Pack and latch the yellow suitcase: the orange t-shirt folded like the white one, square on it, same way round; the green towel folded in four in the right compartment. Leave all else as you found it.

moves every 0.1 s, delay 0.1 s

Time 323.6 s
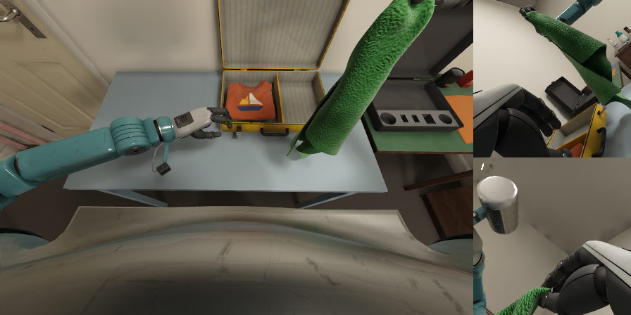C566 R554525313414547482454412490000t515542624i521556625m505549623e632532261 L491597317558577528431564467030t515476624i522431626m504431625e381572267 E501566

R496498502500485500500
R496498502500486500500
R496499502500486500500
R496499502500486500500
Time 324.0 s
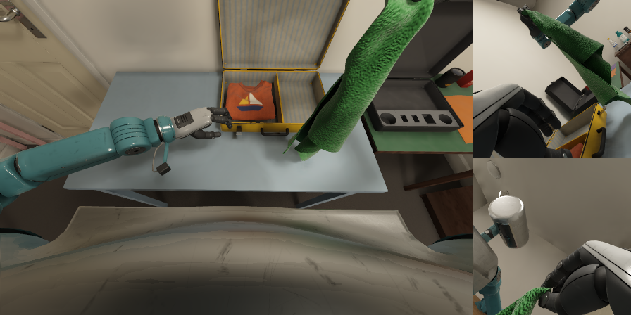C566 R553524313419547464458412481000t515542624i521556625m505549623e626531272 L491597317558577528431564467030t515476624i522431626m504431625e381572267 E501566

R496499502500487500500
R497498502500488500500
R498499501500491500500
R498499501500494500500
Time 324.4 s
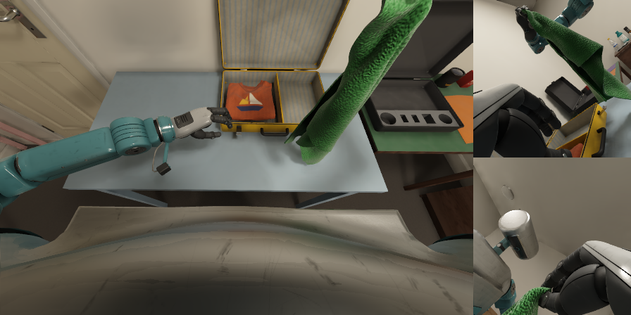C566 R552524313427547450462412473000t515542624i521556625m505549623e620530282 L491597317558577528431564467030t515476624i522431626m504431625e381572267 E501566

R499500500
hold
hold
hold
